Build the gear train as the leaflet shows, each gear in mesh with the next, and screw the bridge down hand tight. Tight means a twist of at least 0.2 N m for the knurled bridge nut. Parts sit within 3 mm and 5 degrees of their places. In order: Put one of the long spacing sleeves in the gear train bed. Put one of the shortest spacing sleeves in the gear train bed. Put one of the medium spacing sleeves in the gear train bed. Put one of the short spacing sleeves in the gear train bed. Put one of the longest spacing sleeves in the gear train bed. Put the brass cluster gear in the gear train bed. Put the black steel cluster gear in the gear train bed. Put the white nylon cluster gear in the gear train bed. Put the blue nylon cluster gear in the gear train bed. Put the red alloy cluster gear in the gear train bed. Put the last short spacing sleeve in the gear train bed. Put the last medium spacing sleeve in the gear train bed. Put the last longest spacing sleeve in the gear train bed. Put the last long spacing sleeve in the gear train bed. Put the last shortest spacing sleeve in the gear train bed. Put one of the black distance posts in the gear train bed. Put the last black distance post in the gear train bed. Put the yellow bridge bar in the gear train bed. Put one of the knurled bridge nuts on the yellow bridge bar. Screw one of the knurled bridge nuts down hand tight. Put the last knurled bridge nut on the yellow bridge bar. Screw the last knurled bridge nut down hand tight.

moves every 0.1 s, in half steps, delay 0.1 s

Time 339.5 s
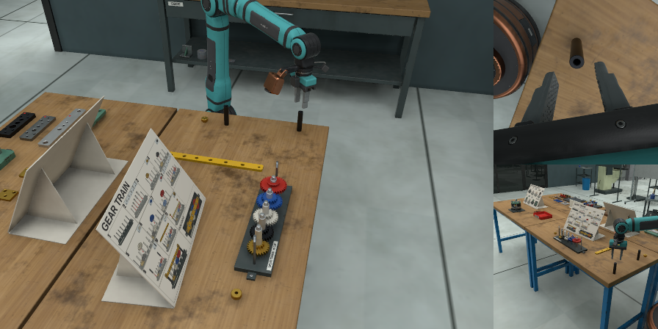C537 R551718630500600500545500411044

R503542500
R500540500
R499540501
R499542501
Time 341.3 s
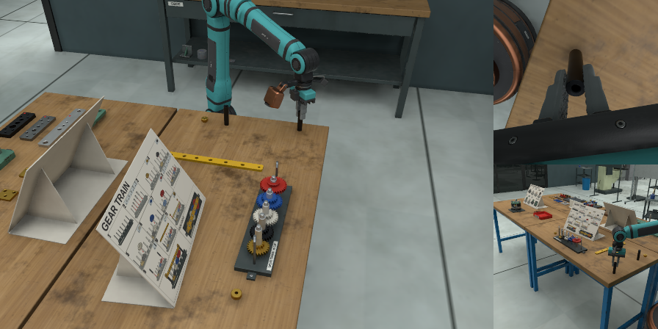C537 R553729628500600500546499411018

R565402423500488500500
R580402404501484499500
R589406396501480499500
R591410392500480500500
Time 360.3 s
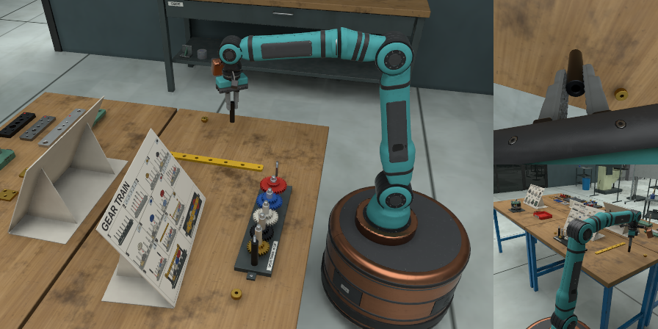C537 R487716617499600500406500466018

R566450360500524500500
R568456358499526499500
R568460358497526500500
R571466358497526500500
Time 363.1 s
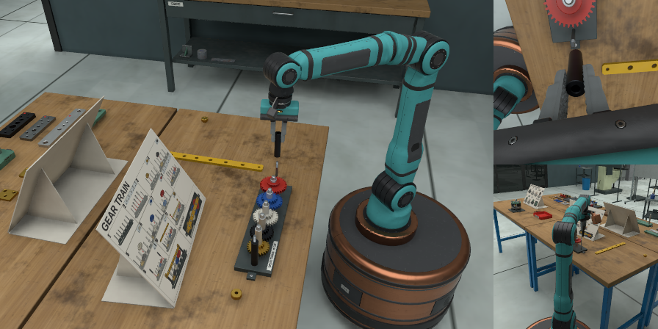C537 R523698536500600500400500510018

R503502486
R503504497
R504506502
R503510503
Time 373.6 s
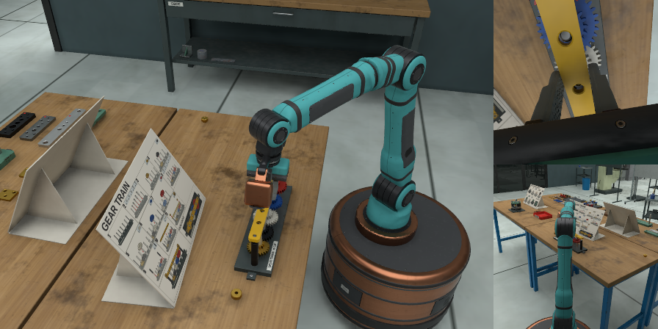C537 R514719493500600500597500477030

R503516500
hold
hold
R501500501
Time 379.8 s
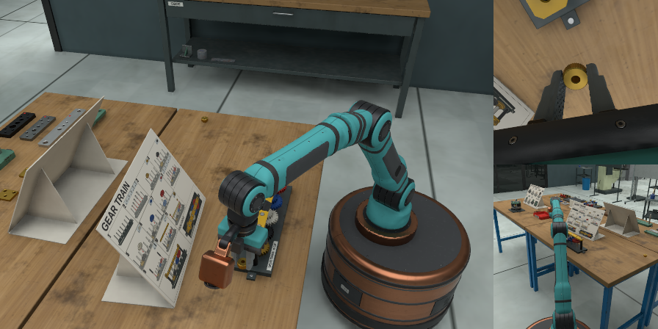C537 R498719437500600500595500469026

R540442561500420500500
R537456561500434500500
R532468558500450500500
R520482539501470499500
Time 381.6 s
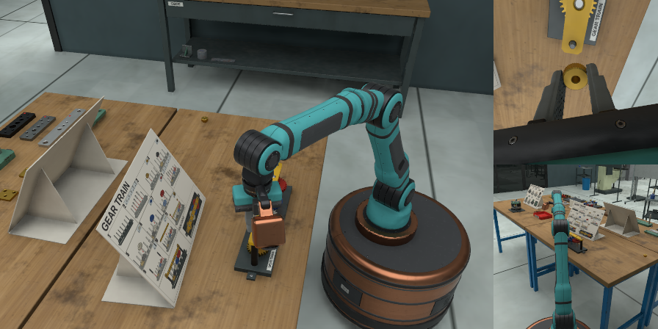C537 R505703449500600501599500517026

R502484514
R501494504
hold
hold
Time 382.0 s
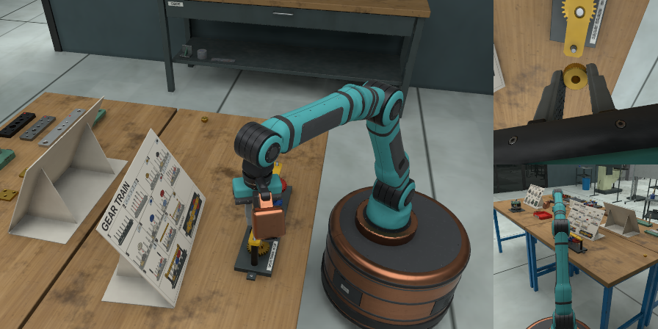C537 R505702451500600500599500517026

R501512510
R499530517
R499546517
R500552511
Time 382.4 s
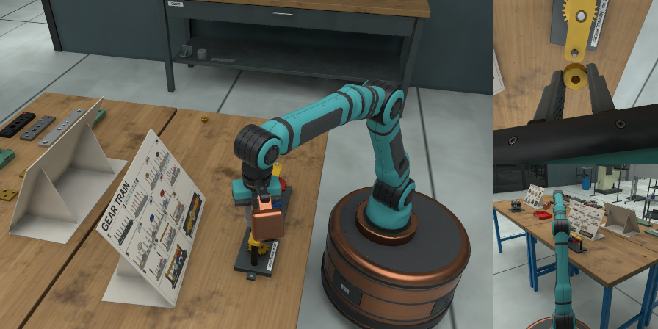C537 R504706453500600500599500517026

R503544503
R503532503
R503520500
R503514503
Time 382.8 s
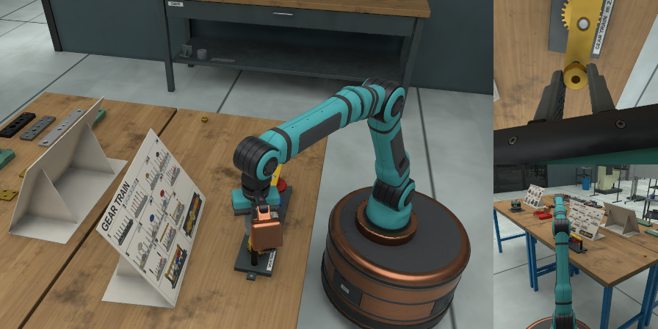C537 R504713453500600500599500517026

R501514501
R501512501
R503508500
R504502502
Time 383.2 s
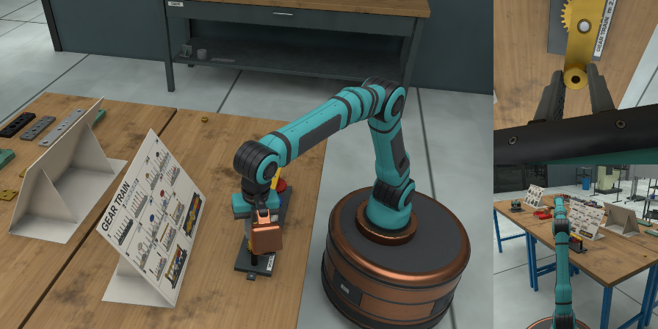C537 R504716453500600500599500517026

R503498503500500500500
hold
hold
R503496503500542500500
R503496503500584500500
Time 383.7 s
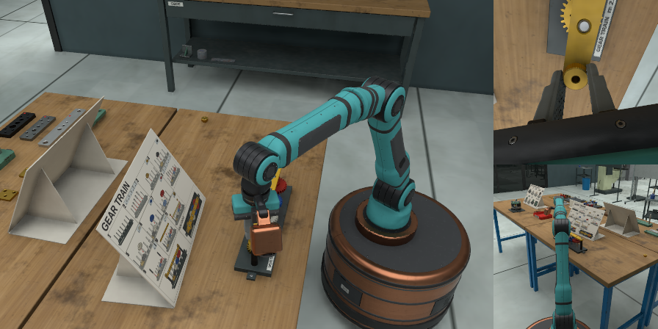C537 R504716453500600500599500513026

R503498503500620500500
R503498503500628500500
R503498503500630500500
R504498502500630500500
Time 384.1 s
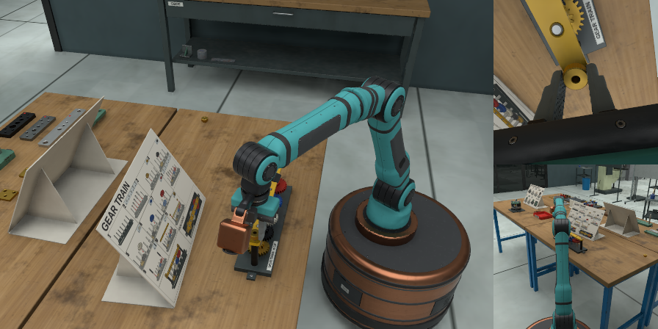C537 R504716453500600500583500444026

R504498502500630500500
R504498502500630500500
R504498502500630500500
R503498503500628500500
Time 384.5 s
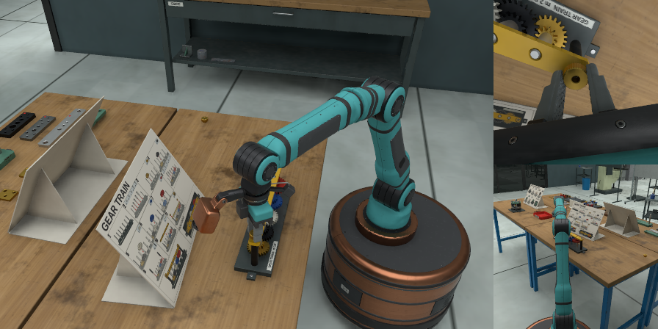C537 R504716453500600500520500402026

R503498503500628500500
R503498503500628500500
R504498502500630500500
R504498502500630500500
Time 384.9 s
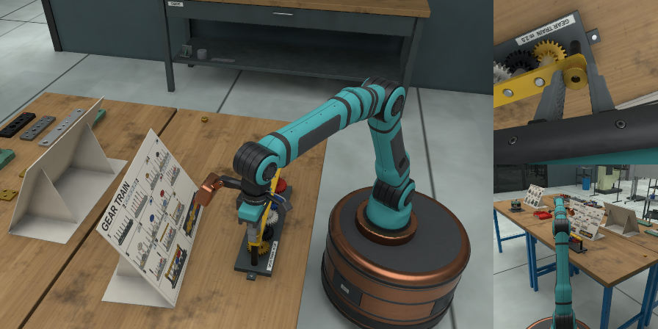C537 R504716453500600500447500415026

R504498502500628500500
R503498500500628500500
R503498500500628500500
R503498500500628500500
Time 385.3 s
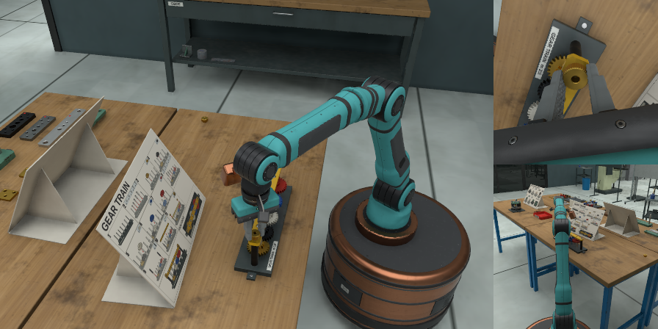C537 R504716453500600500403500476026

R503498500500628500500
R501498501500622500500
R501498501500586500500
R501498501500544500500
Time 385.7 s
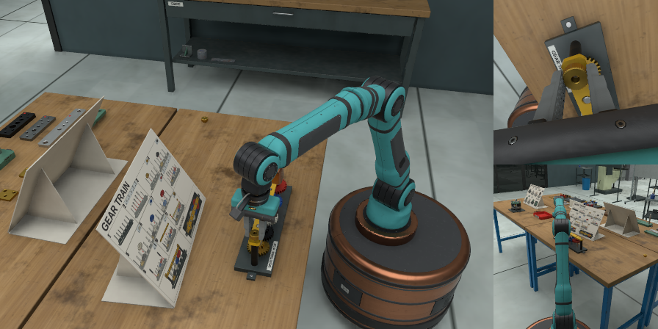C537 R504716453500600500411500546026

hold
R503498500500502500500
hold
hold
R501496501
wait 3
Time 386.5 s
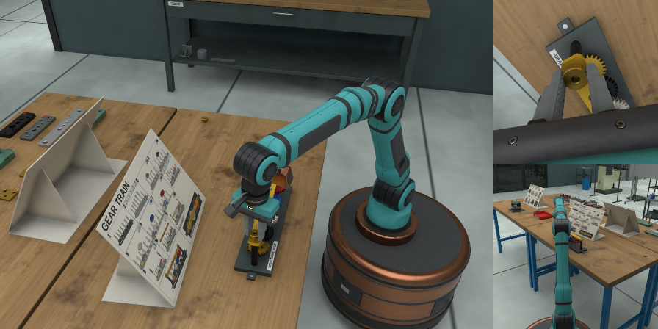C537 R504716453500600500414500550026

R501496501500454500514
R501498501500408500510
R501498501500370500500
R504498502500364500500
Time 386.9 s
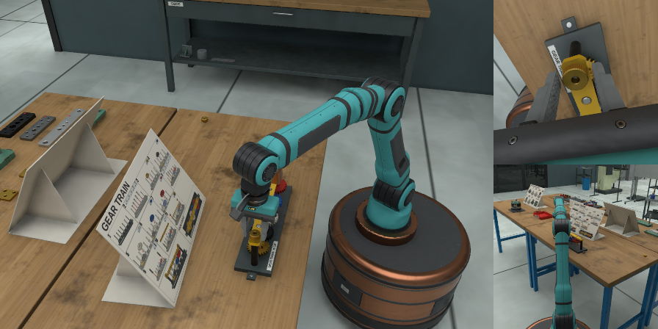C537 R504717453500600500401500511036

R504496502499362501500
R504496502499362501500
R503496503499362501500
R503496503499362501500
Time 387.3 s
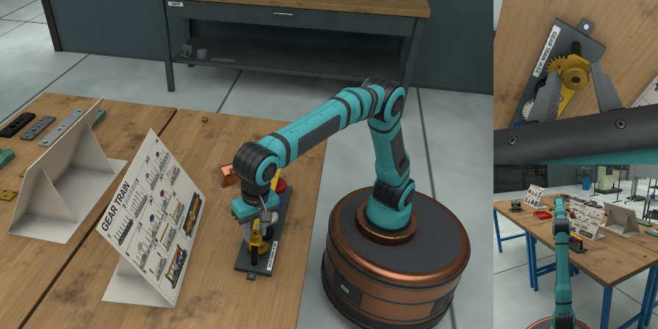C537 R504716453500600500424500435036

R501496501499362501500
R501496501499362501500
R501496501499364501500
R503498503499364501500
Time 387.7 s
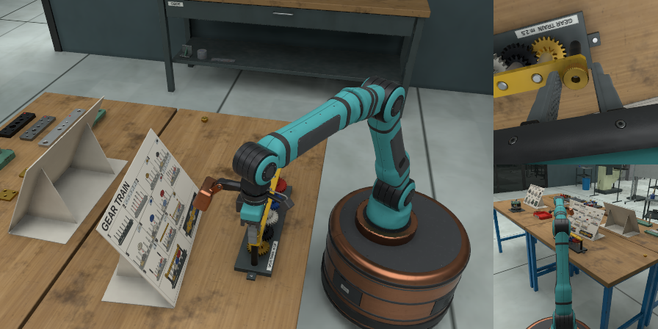C537 R504716453500600500496500400036

R504496502499364501500
R504496502500362500500
R503496500500362500500
R501498501500362500500
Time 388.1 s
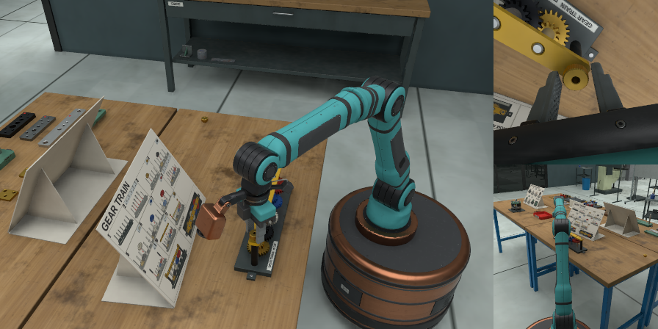C537 R504716453500600500571500429036

R501498501500362500500
R503496503499362499500
R503496503499362499500
R501496501499364499500
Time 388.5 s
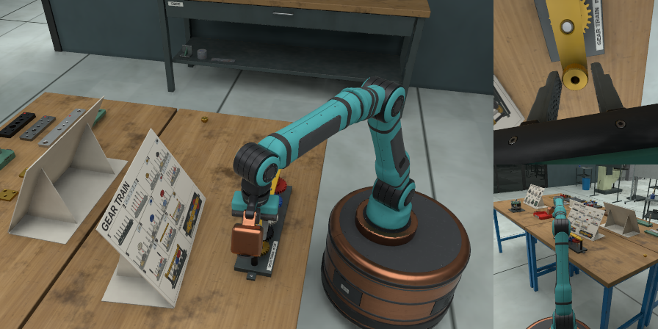C537 R504717453500600500600500504036

R501496501500364500500
R501496501500364500500
R501496501500362500500
R503496503500362500500
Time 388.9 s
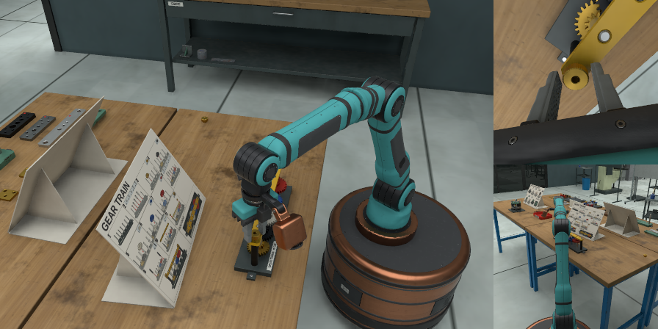C537 R504716453500600500565500576036

R503498503500362500500
R503498503501362499500
R501498501501362499500
R503496500501370499500
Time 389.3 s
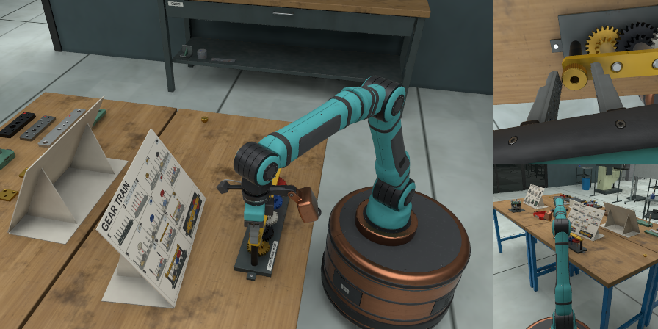C537 R504717453500600500489500599036

R503496500500408500500
hold
hold
hold
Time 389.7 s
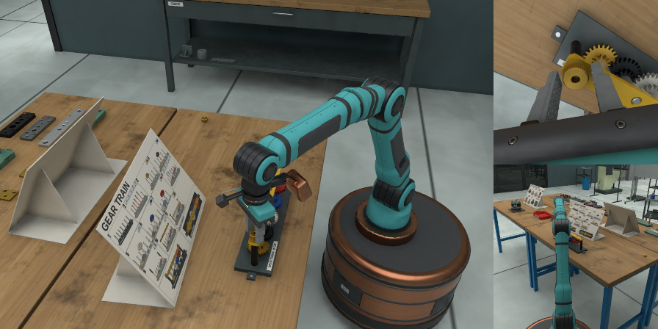C537 R504716453500600500450500587036

hold
R501496501500500500480
hold
hold
hold
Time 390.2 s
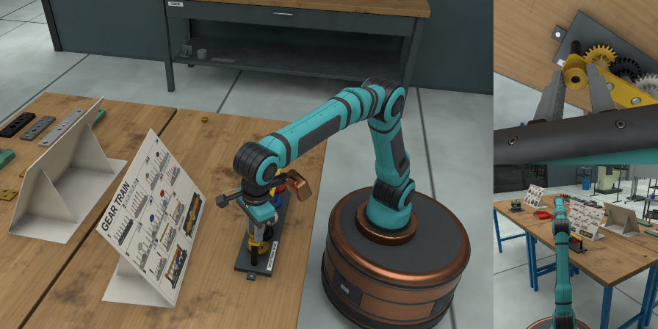C537 R504716453500600500450500587026

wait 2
R503498503500546500500
R503498503500592500500
R503498503500630500500
R503498503500636500500
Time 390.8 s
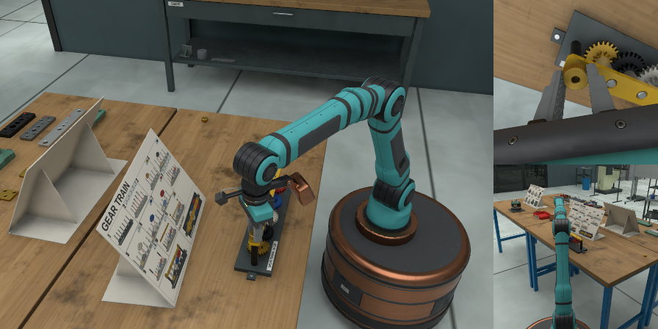C537 R504716453500600500480500598026

R503498503500638500500
R503498503500638500500
R503498503500638500500
R503498503500638500500
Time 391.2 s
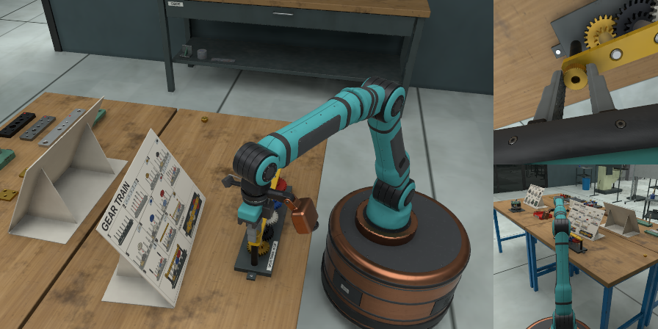C537 R504716453500600500558500582026

R503498503500638500500
R503498503500638500500
R503498503500638500500
R503498503500638500500
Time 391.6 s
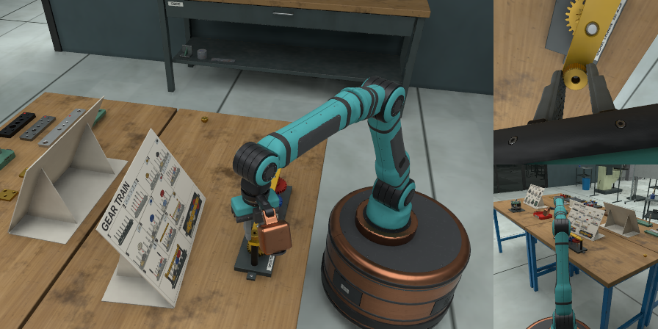C537 R504717453500600500599500513026

R503498503500638500500
R503498503500638500500
R503498503500638500500
R503498503500638500500
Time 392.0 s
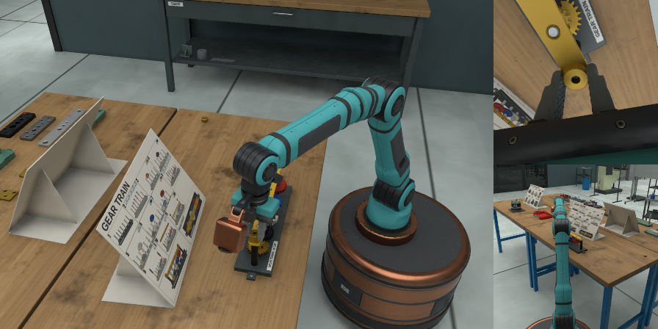C537 R504717453500600500577500436026

R503498503500638500500
R503498503500638500500
R501498501500638500500
R501498501500638500500
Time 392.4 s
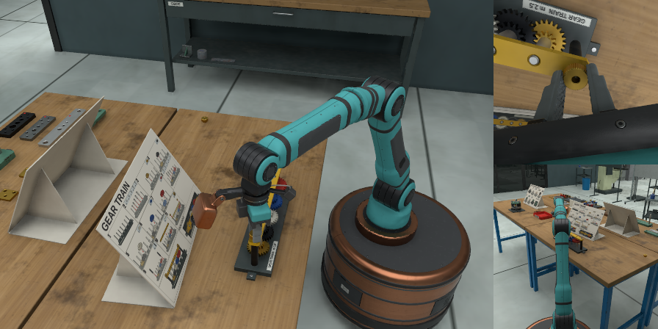C537 R504717453500600500506500400026

R501498501500638500500
R501498501500638500500
R501498501500638500500
R503498503500638500500
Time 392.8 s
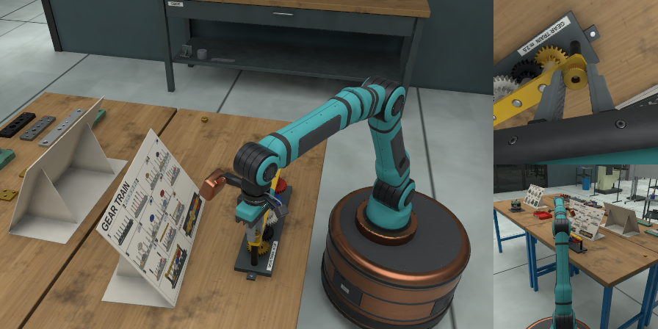C537 R504717453500600500431500428026

R503498503500638500500
R503498503500638500500
R503498503500638500500
R501498501500630500500
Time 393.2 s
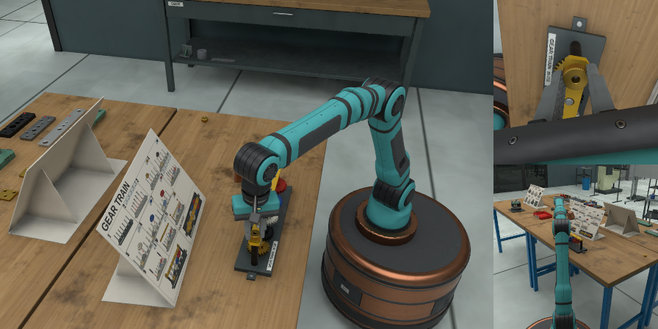C537 R504717453500600500400500502026

R501498501500592500500
R501498501500548500500
hold
hold
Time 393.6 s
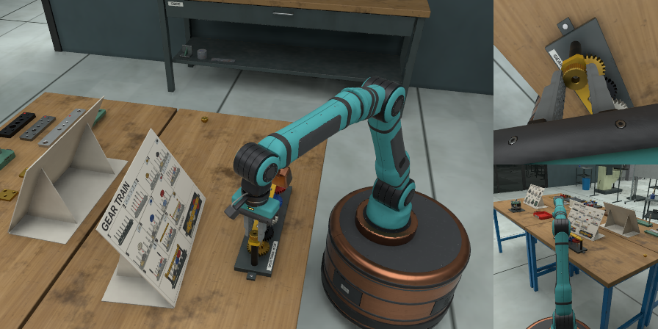C537 R504717453500600500414500551026

hold
R501498501500454500514
R501498501500408500510
R501498501500370500500
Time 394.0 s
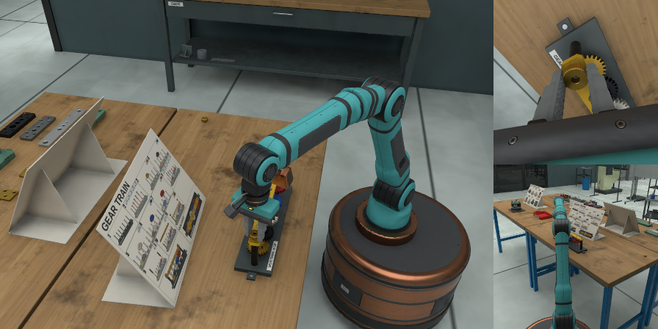C537 R504717453500600500409500540038

R504496502500362500500
R504496502499362501500
R504496502499362501500
R503496503499362501500
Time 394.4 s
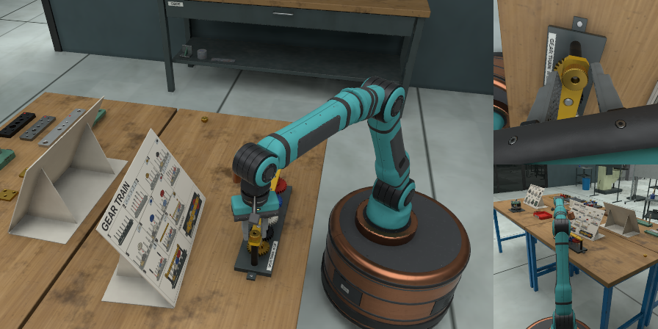C537 R504717453500600500408500461036

R503496503500362500500
R501496501500364500500
R501496501499364501500
R503496500499364501500
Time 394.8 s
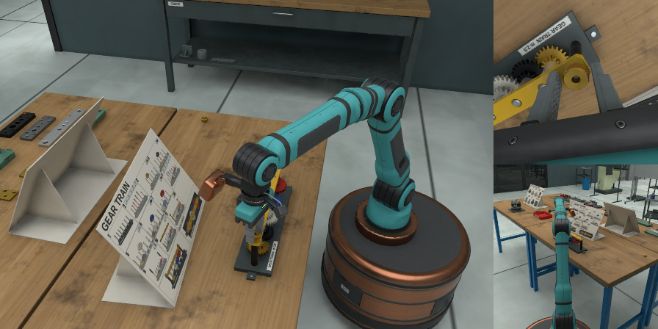C537 R504717453501600500466501406036

R504496502499362501500
R504496502499362501500
R503498503500362500500
R503496503500362500500
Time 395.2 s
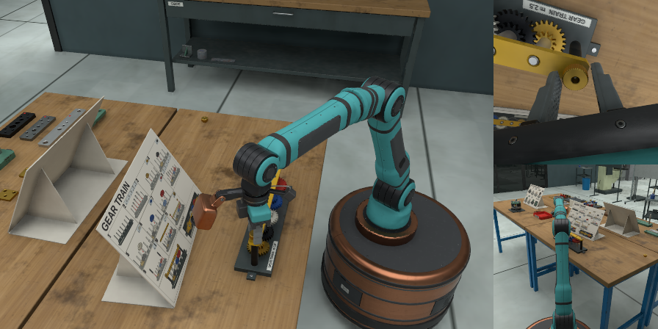C537 R504717453500600500545500411036

R501496501500362500500
R501496501499362499500
R501496501499364499500
R503498503499364499500
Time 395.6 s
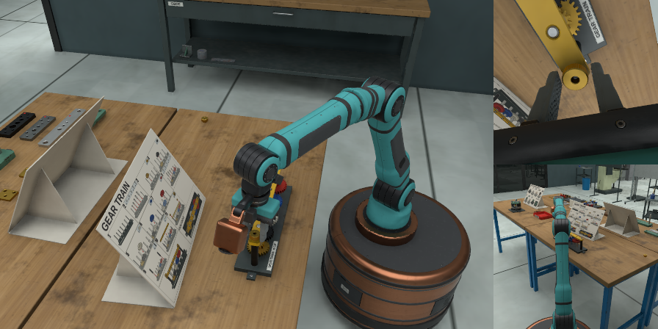C537 R504717453500600500596500473036

R503498503500364500500
R503496503500362500500
R501496501500362500500
R501496501500362500500
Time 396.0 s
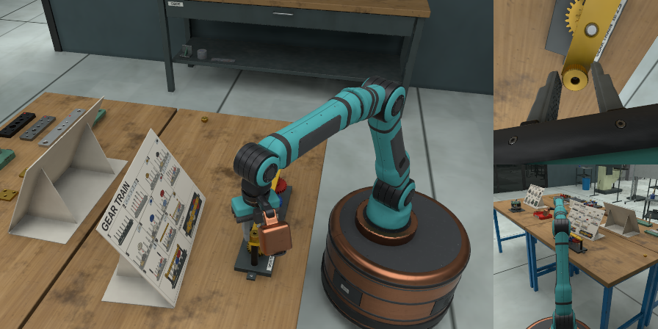C537 R504717453500600500586500552036

R501498501500362500500
R501496501501362499500
R501496501501362499500
R501496501501364499500
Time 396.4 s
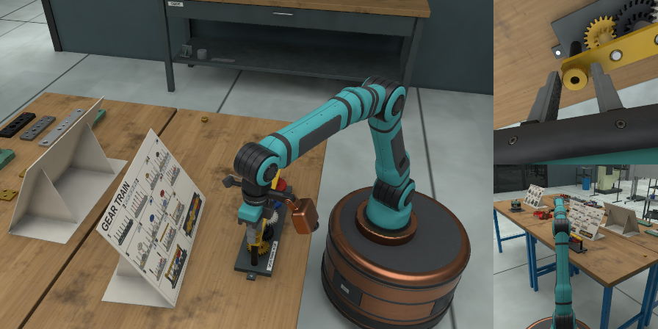C537 R504717453500600500520500598036

R503498500500370500500
R504496502500408500500
hold
hold
